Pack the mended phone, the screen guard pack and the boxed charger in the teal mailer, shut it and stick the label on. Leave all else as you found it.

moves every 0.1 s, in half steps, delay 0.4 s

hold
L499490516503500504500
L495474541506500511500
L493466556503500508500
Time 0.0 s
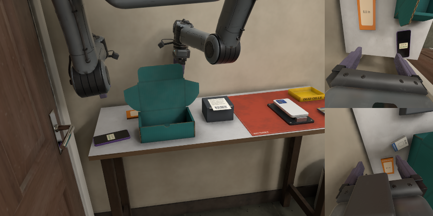C526 R508601550488599503515505401094e542551463 L429603513515599506502506400094e444557424

L495466556497500494500
L498476539496500488500
L501490516497500494500
hold
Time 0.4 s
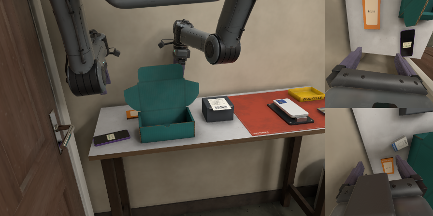C526 R508601550488599503515505401094e542551463 L428598520511599508502508400094e439557429

hold
hold
R500494500 L500494500
R500480500e500482500 L500482500e502482500
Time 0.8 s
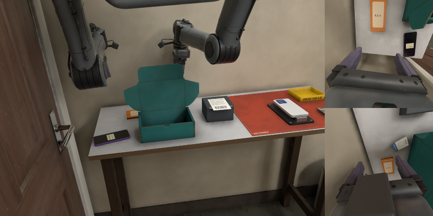C526 R508601550488599503515505401094e542551463 L428595525515599506502506400094e439556437

R500464500e500464500 L498466500e502464500
R500454502e500456500 L500454502e500456500
R500450500e502458502 L500450500e496458501
R500456500e500460502 L500454500e498460500
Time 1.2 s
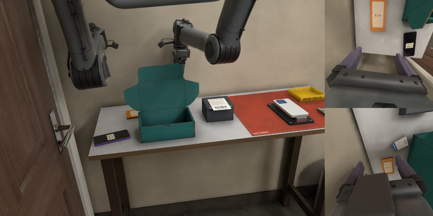C526 R508599550488599503515505401094e543550463 L428593525515599506503506400094e439555437

R500462500e500460500 L500462500e502460500
R500474500e498460498 L500474500e506460499
Re498476498 Le506476499
hold
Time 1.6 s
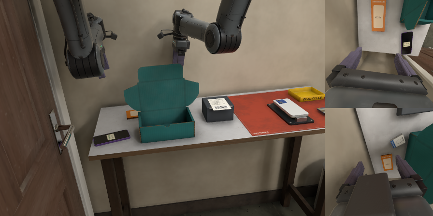C526 R508588550488599503515505401094e543541463 L428583525515599506503506400094e438546437

hold
hold
R500498500 L500498500
B500499500
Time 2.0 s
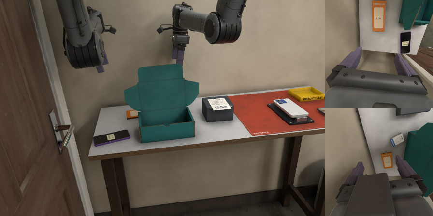C526 R508585550488599503515505401094e542535463 L428580525515599506502506400094e440540437

B501493497
B502483493
B502472488
B503461484
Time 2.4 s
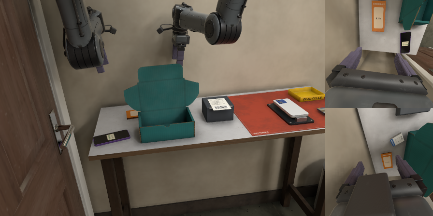C526 R508585550488599503515505401094e543536463 L428579525515599506502506400094e439540437

B504452481
B504444478
B504439476
B504437474
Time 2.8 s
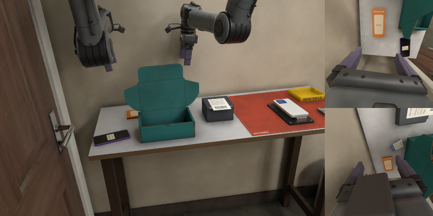C526 R524585551488599503511505401094e555536463 L442579529516599506499506400094e451540441

B504436474
B504436474
B504440475
B504445478
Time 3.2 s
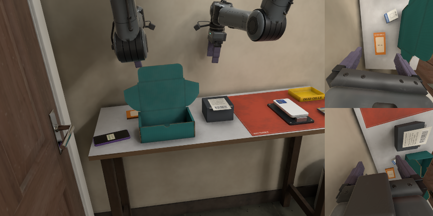C526 R560585554488599504504505400094e584536463 L477579538516599504492506401094e479540449

B504452481
B503460484
B503470487
B502481492
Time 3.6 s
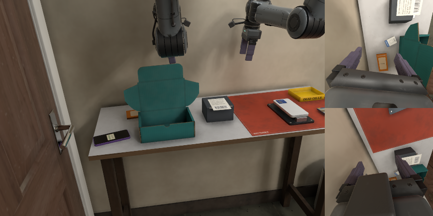C526 R597585553488599505497505400094e614536461 L513579544516599503484506401094e508540454

B501492497
hold
hold
hold
